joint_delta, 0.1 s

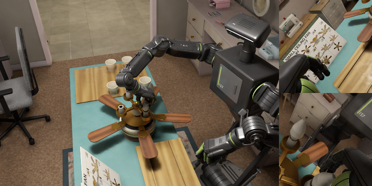R joints 109 15 -119 56 142 -111 -139, 473 -141 271, 1 0 -100, -100 8 -1, 26, tips 15 25 124, 24 66 125, 6 65 125, -10 40 63, -21 39 57. L joints 118 77 -92 102 107 -76 -6, 433 346 368, 0 -1 -100, -82 57 0, 48, tips 15 -15 124, 24 -78 125, 6 -79 126, -9 -40 66, -22 -39 60. Torso joints 461. Base. Camera 916 843 1220, -30 -72 -63, -91 41 -4

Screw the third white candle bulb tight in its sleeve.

R498575527552550603721485t502520495i499489497m500490496r500500498l500501498 L500500500500500499500501t500501500i500500500m500499500r500500500l500500499 B500500500
